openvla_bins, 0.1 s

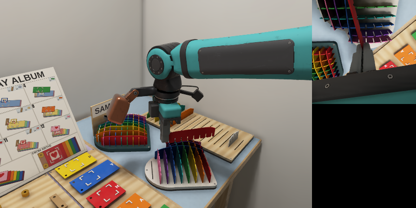R 24 95 666, -2 90 44, 27 43 -86, 1. Base. Camera 482, 3 -90 -44

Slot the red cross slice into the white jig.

124 139 121 128 135 131 0 128 128 128
